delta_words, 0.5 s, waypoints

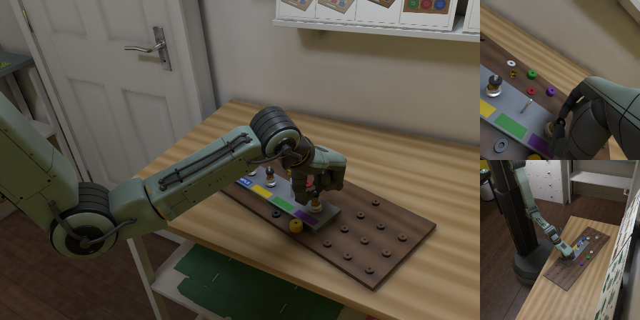R 92 606 712, 0 100 0, 75 0 66, 5, tips 23 39 128, 24 73 130, 8 53 78, -13 50 69. Base. Camera 1473, -7 57 82, 99 12 0

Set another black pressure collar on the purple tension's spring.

R down 6 tipaway 0 open 1t500499500i500501500m500500500r500500500 B500500500
